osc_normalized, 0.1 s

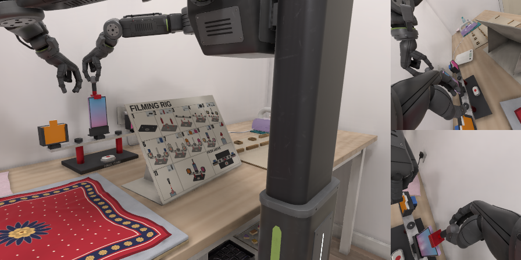R 662 115 330, 0 -1 -100, 87 50 -1, 17, tips 13 23 105, 21 52 106, 5 54 106, -9 36 47, -19 35 43. L 563 240 299, -3 1 -100, -30 95 2, 28, tips 13 -19 105, 20 -59 105, 5 -60 105, -8 -34 55, -18 -33 50. Base. Camera -315 567 356, 68 -70 -22, -72 -70 1

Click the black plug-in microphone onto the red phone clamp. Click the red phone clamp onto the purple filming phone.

[-0.002, 0.001, 0.001, 0.000, 0.000, 0.000, 0.49, -0.001, -0.013, 0.002, 0.000, 0.018, 0.001, -0.003, 0.009, 0.001, 0.000, 0.000, 0.000, 0.000, 0.000, 0.000, 0.000, 0.000, 0.000, 0.000, 0.000, 0.000, 0.31, 0.000, 0.000, 0.000, 0.000, 0.000, 0.000, 0.000, 0.000, 0.000, 0.000, 0.000, 0.000, 0.000, 0.000, 0.000, 0.000, 0.000, 0.000]
